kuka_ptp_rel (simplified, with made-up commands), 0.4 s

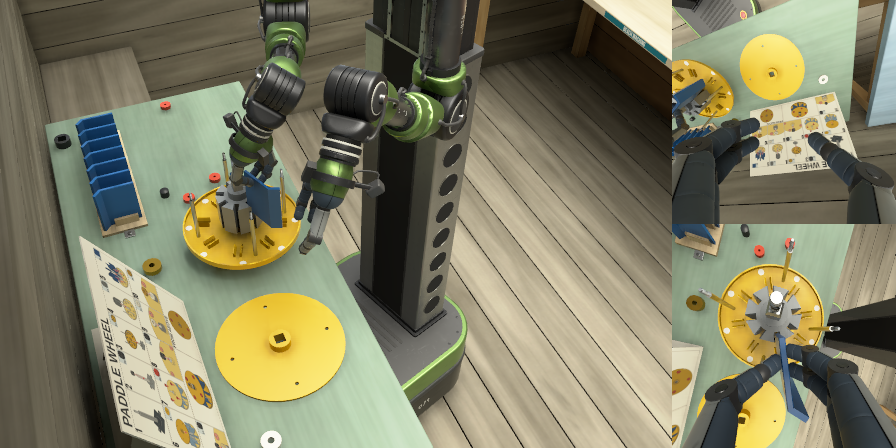R joints -51 -5 111 -32 -91 -141, 344 -5 232, -12 -24 -96, -99 -2 13, 1, tips 0 -9 145, 12 9 147, -12 9 146. L joints 16 -7 139 -8 -88 -142, 445 301 391, 26 -23 -94, 64 77 0, 52, tips 0 35 145, 12 -34 146, -12 -34 147. Torso joints 816. Base. Camera 932 955 1230, -45 -54 -71, -76 65 -1

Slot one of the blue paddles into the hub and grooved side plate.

R: PTP_REL {A1 0.00, A2 -0.55, A3 -6.59, A4 -0.25, A5 6.05, A6 3.79}
R: GRIP(0.0)
L: GRIP(52.5)
